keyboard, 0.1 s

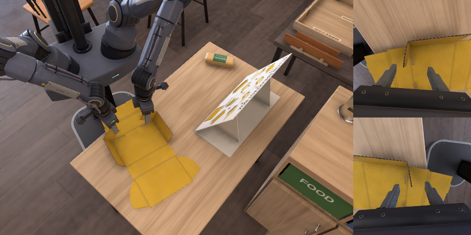R -269 995 585, 5 100 3, -69 2 72, 56. L -134 994 645, -8 100 -3, 35 0 -94, 69. Base. Camera 1086, 0 85 53, 100 0 0

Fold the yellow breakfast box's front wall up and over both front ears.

R> a13 w13 k1 q12 z6 L> d7 r2 s10 e12 j1 z15
